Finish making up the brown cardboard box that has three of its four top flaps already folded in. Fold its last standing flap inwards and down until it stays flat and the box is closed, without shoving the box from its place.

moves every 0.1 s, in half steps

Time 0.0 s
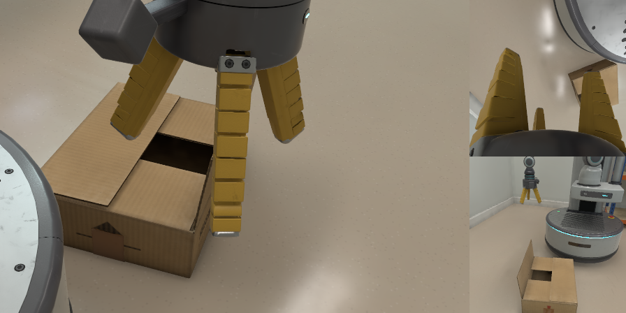C536 R505555325500600500408500540101e478433327

R500500500500500500460
R503504508500500500460
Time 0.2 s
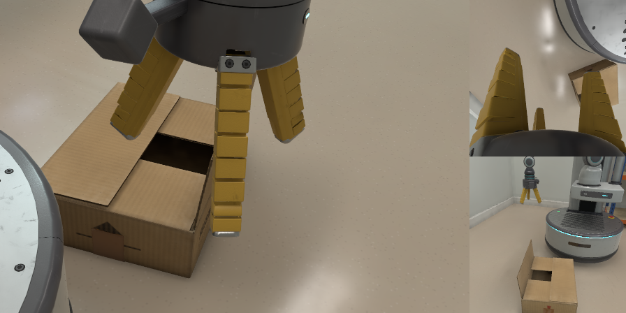C536 R505555325500600500408500540101e478433327

R507512521500500500460
R513524542500500498500
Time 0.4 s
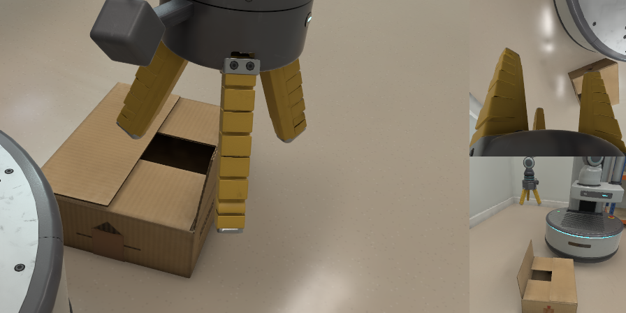C536 R506556328500600500408500540100e479434329

R520536563501500496500
R524544580501500496460
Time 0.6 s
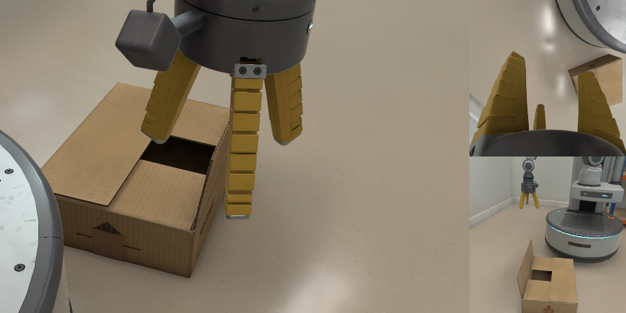C536 R508561336501600500408501540087e482437333

R529548589501500496460
R530550591501500494460
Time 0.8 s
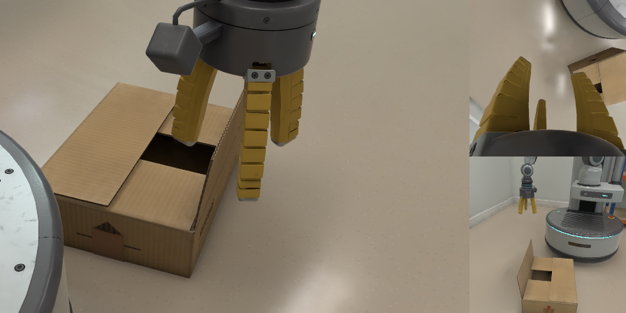C536 R512566345503600500408502540071e485442340

R528552591501500494460
R528552592503500494460
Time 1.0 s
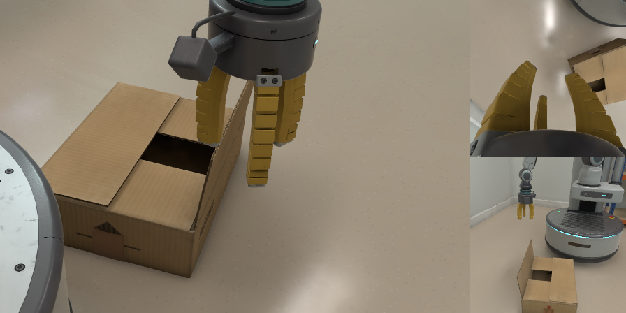C536 R515572355504600501408504540054e486448347

R528550592503500494460
R530550593503500494460
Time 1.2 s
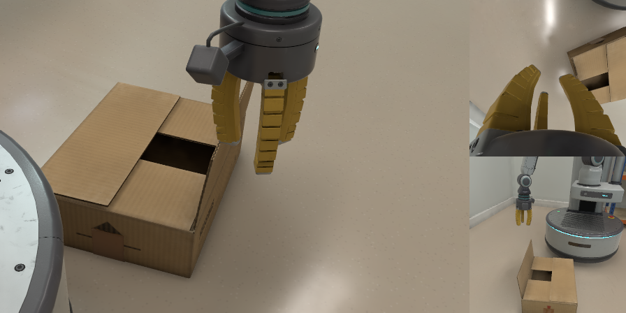C536 R518577365506600502408505540036e487454354

R530552593503500494460
R528552592503500496500
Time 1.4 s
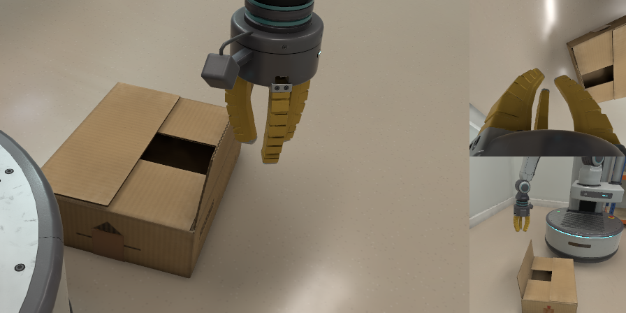C536 R521583375507600503408506540019e488462361

R528550591503500496500
R528550591505500495500
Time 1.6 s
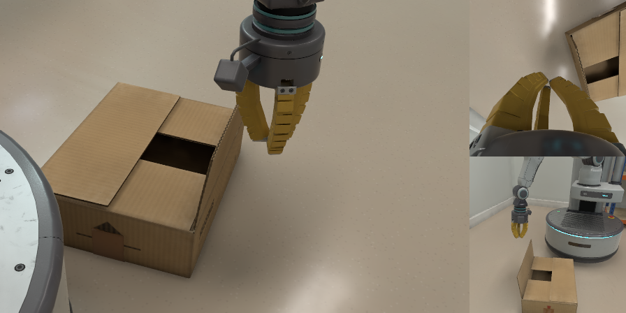C536 R524589385508600504409506540003e487470366

R530550593
R529548589504500497500
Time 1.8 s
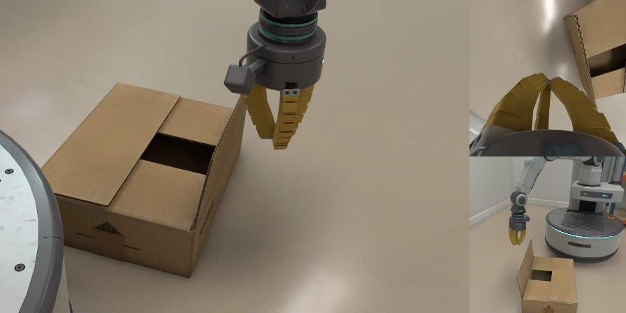C536 R528594395509599505409507540001e486479371

R525546582505500495500
R519538567
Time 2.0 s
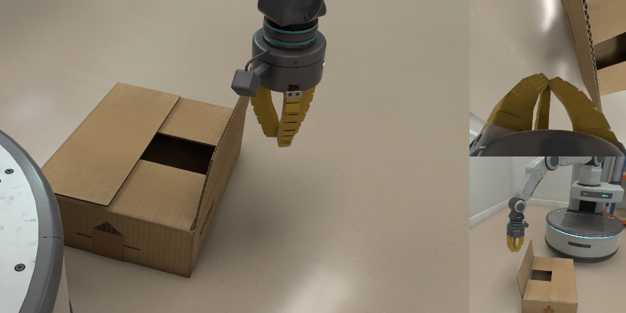C536 R530599403511599506409507540001e484489375

R514526546
R509512525
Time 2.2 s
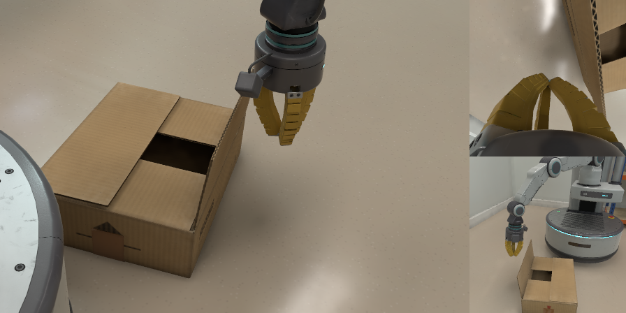C536 R532601407511599507409507540001e482497377

R505504511
hold
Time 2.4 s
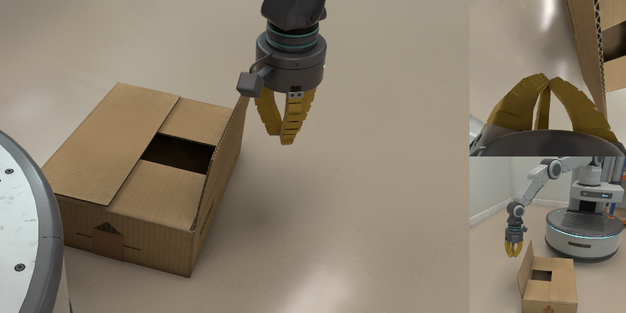C536 R532602408511599507409508540001e481499377

hold
R498500500
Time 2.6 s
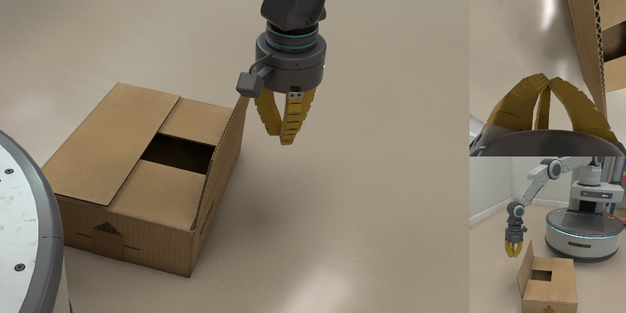C536 R532602408511599507409508540001e481499377

R488504502
R473506507500500500500
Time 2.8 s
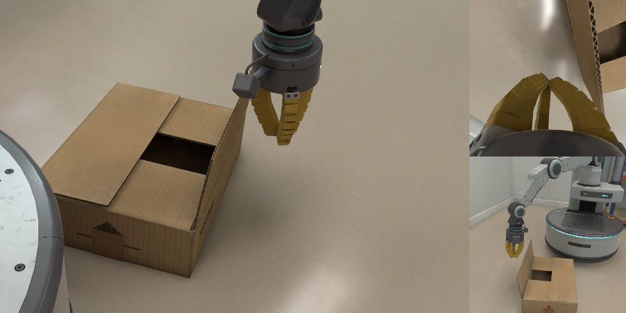C536 R530602408511599507409508540001e481498377

R452502510500500502500
R438496514
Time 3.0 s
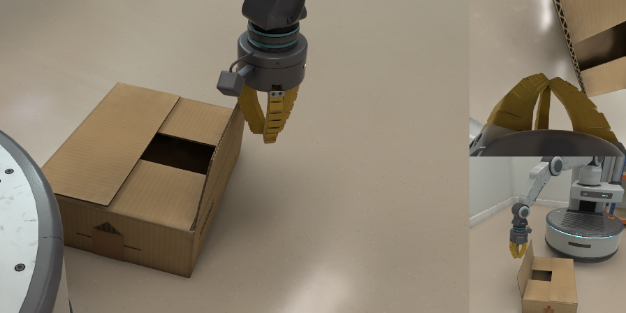C536 R524602410511599507409507540001e481495379

R431492515500500502500
R429492517499500504500
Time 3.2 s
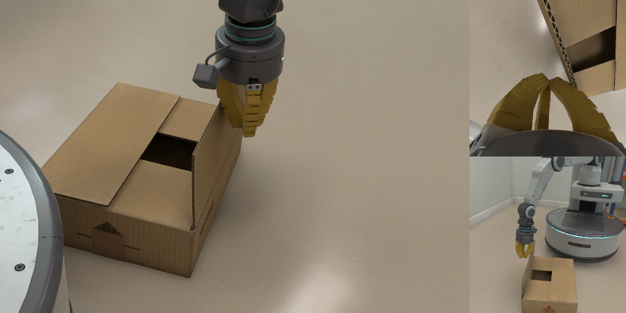C536 R517602411510599507409506540001e479489382

R431498517499500504500
R431508517499500504500
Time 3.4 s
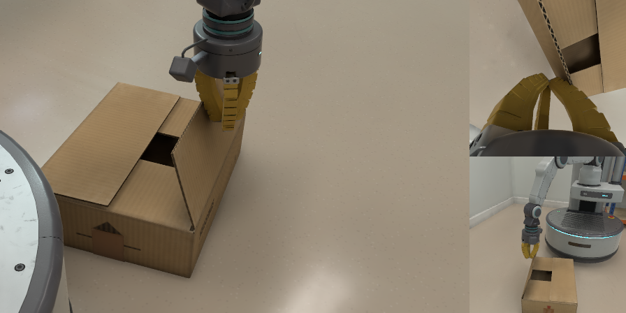C536 R509602413509599507409505540001e477486386

R431518515497500504500
R436528514497498504500
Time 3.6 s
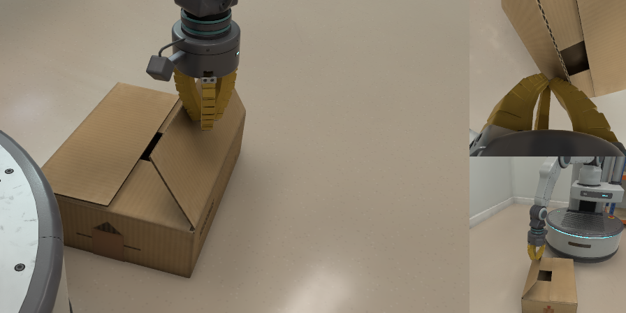C536 R502604415507600507408504540001e474485389

R442540512
R450548514500500502500
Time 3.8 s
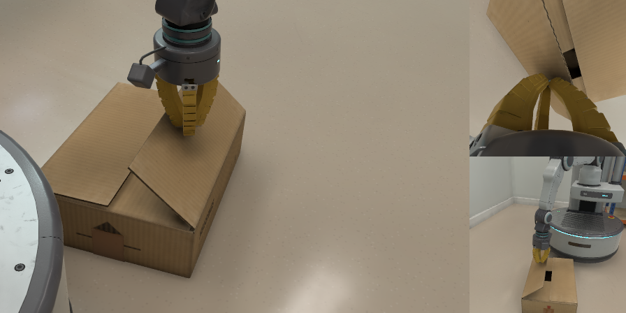C536 R496609416507600506408504539001e472487391

R458556511497500504500
R471558508
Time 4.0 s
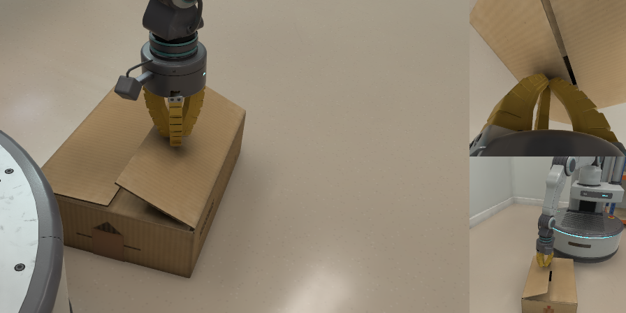C536 R492615417505600505408503539001e470493393

R481548504
R490534503
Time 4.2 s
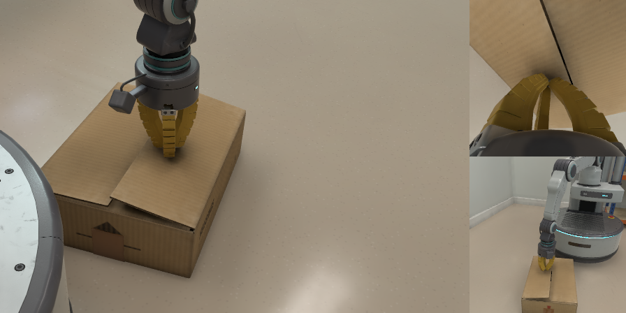C536 R491620418505600505408503539001e468498393

R496522501500500500500
R498516500
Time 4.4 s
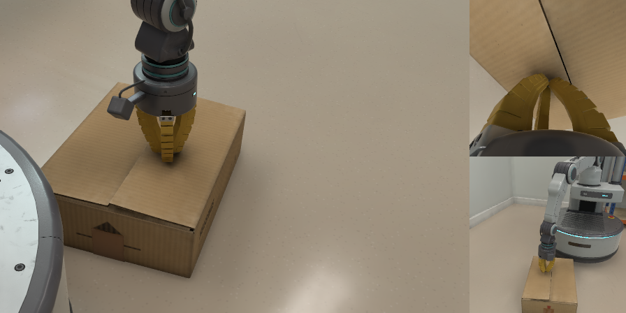C536 R490622418505600505408502539001e467501393

R500512500
R500508500
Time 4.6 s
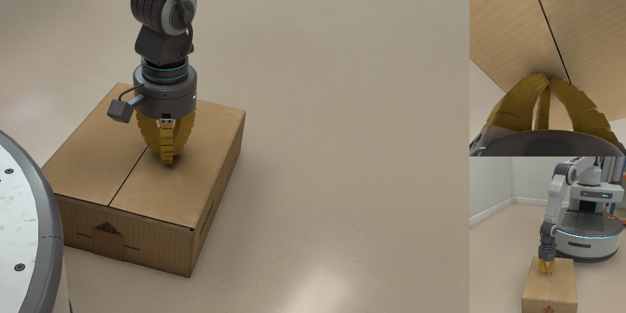C536 R490623418505600505408502539001e467503393

hold
hold
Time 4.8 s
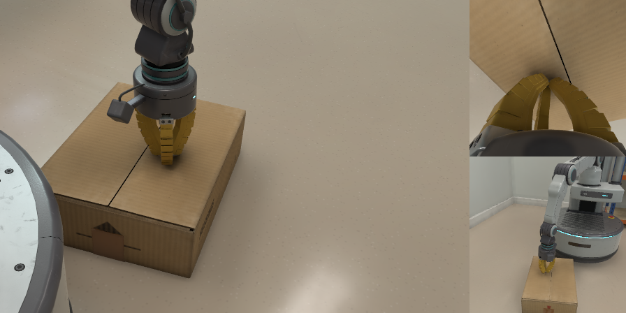C536 R490623418505600505408502539001e467503393

R500492500500500500540
R500474500500500500540
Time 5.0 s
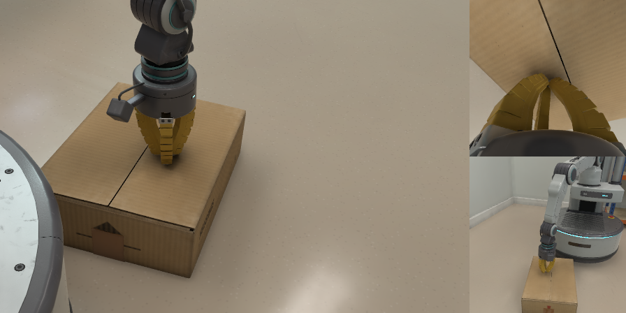C536 R490622418505600505408502539001e467502393

R496448497500500500540
R491426491500500500540
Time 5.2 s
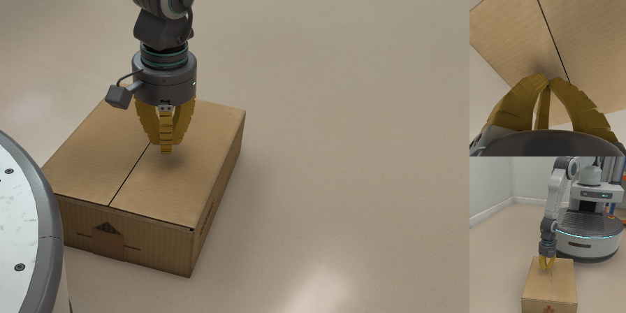C536 R489615417505600505408502539006e468496394

R486414486500500500540
R483414480500500500540
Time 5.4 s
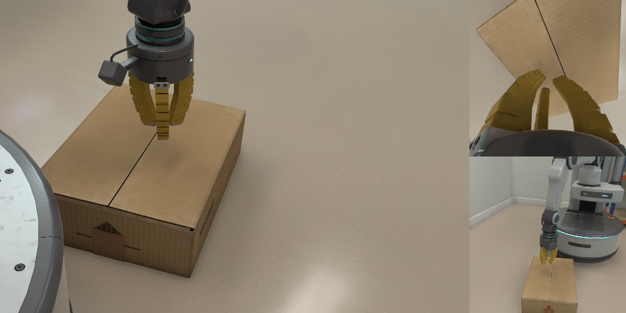C536 R488606415505600505408503539022e469486395

R477418475500500500540
R475422473500500502540
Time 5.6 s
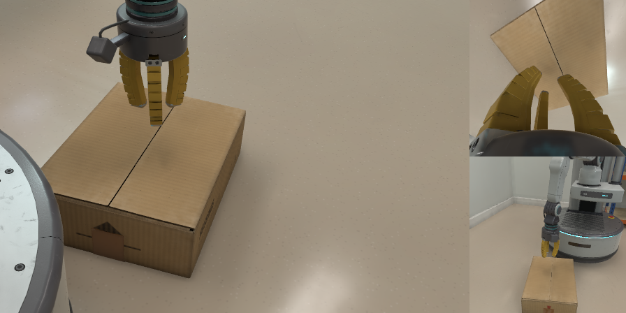C536 R485597412505600506408503539039e468475395

R475434473498500502540
R479448477498500502540
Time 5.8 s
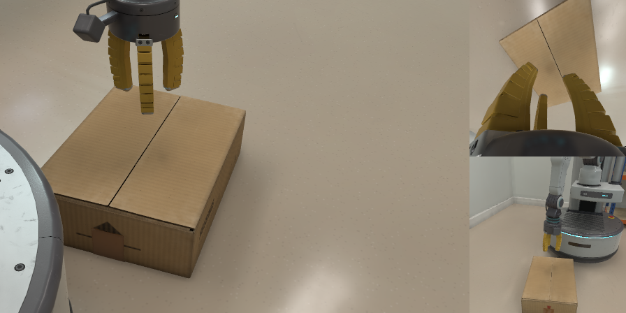C536 R483590410505600505408502539057e468467394

R484466484500500500540
R489478490500500500540
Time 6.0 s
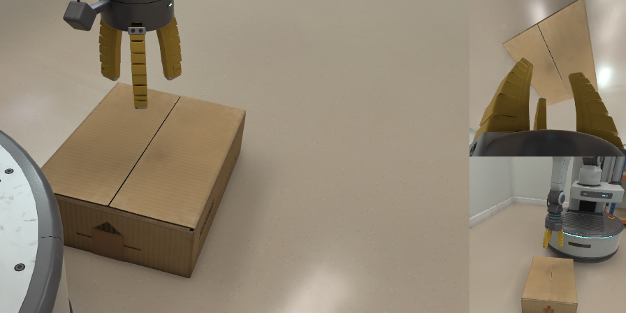C536 R481587408505600505408503539074e467462393

R495490493
hold
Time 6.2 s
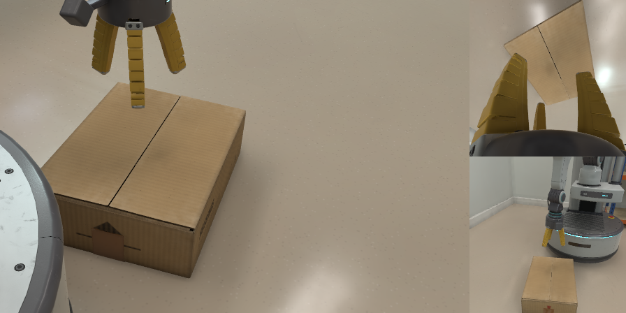C536 R481586408505600505408503539090e466461393

hold
hold
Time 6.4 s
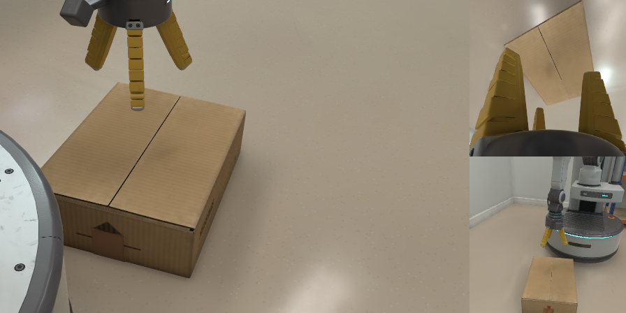C536 R481586408505600505408502539101e467461393

hold
hold
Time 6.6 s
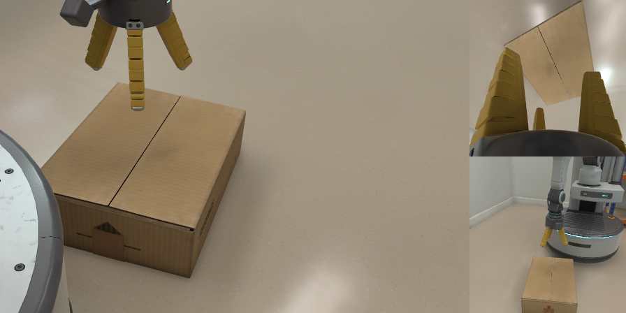C536 R481586408505600505408502539101e467461393

hold
hold
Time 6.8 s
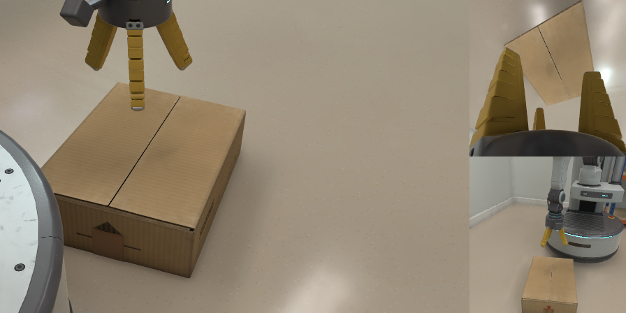C536 R481586408505600505408502539101e467461393

hold
hold
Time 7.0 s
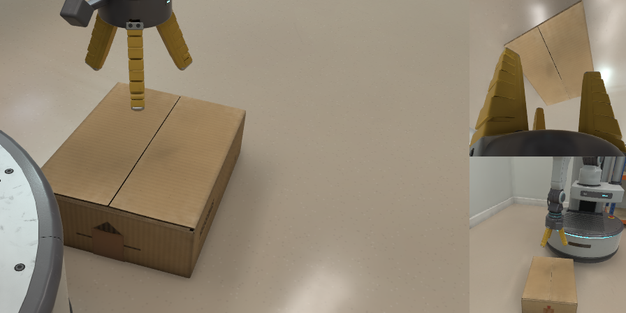C536 R481586408505600505408502539101e467461393

hold
hold
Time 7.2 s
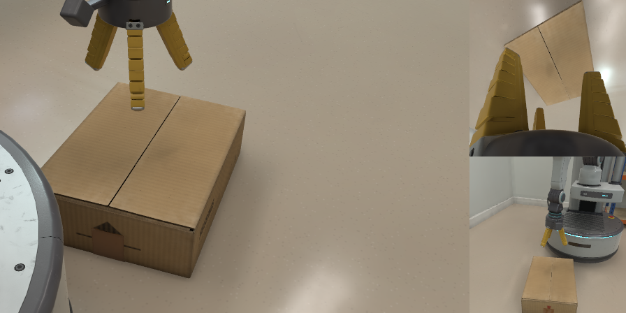C536 R481586408505600505408502539101e467461393

done
